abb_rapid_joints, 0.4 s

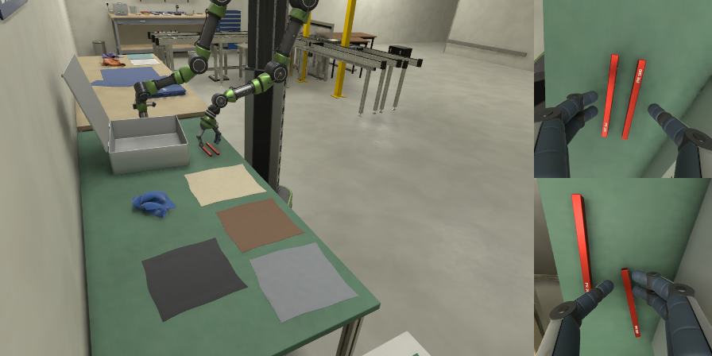R joints 58 15 58 -42 -67 -91, 272 -656 45, 0 0 -100, 67 74 0, 25, tips 0 -22 146, 12 21 147, -12 21 147. L joints -53 14 60 -14 -36 -159, 408 -183 52, 0 0 -100, 76 -65 0, 69, tips 0 44 145, 12 -42 146, -12 -42 147. Torso joints 816. Base. Camera 1940 466 817, -84 -18 -51, -23 97 4
T_ROB_R: MoveAbsJ [58.1,15.0,58.1,-42.0,-67.0,-91.0], vmax, fine, tool0;
T_ROB_R: g_MoveTo 25.1;
T_ROB_R: Set_thumb [0.0,-21.7,145.7];
T_ROB_R: Set_index [11.5,20.7,146.6];
T_ROB_R: Set_middle [-11.5,20.5,146.7];
T_ROB_L: MoveAbsJ [-52.6,14.3,60.2,-13.8,-35.8,-159.3], vmax, fine, tool0;
T_ROB_L: g_MoveTo 68.7;
T_ROB_L: Set_thumb [0.0,43.6,145.1];
T_ROB_L: Set_index [11.5,-42.1,146.4];
T_ROB_L: Set_middle [-11.5,-42.3,146.6];
Set_torso [815.9];
Set_base [0.0,0.0,0.0];

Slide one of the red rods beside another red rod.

T_ROB_R: MoveAbsJ [55.9,24.3,42.6,-44.1,-59.9,-89.2], vmax, fine, tool0;
T_ROB_R: g_MoveTo 25.3;
T_ROB_R: Set_thumb [0.0,-21.3,145.6];
T_ROB_R: Set_index [11.5,20.5,146.5];
T_ROB_R: Set_middle [-11.5,20.3,146.7];
T_ROB_L: MoveAbsJ [-53.5,15.3,56.6,-11.3,-32.7,-162.6], vmax, fine, tool0;
T_ROB_L: g_MoveTo 69.2;
T_ROB_L: Set_thumb [0.0,43.5,145.1];
T_ROB_L: Set_index [11.5,-42.5,146.4];
T_ROB_L: Set_middle [-11.5,-41.9,146.6];
